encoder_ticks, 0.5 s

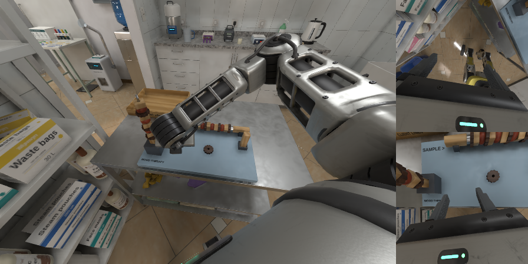R joints 95 26 -113 121 -125 87 125, 419 -111 161, 48 -22 -85, -41 -91 0, 63. L joints -6 124 35 120 133 -93 44, 299 271 421, 0 0 -100, 0 -100 0, 110. Torso joints 451. Head -26 47. Camera 112 -35 545, 62 -30 -73, -44 -90 0
3125,2343,762,3424,631,3040,3469,63,1983,3462,2449,3418,3563,988,2554,110,451,1751,2577

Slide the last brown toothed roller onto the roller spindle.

3034,2447,643,3406,452,3087,3633,63,1983,3461,2448,3420,3561,990,2554,110,453,1751,2578
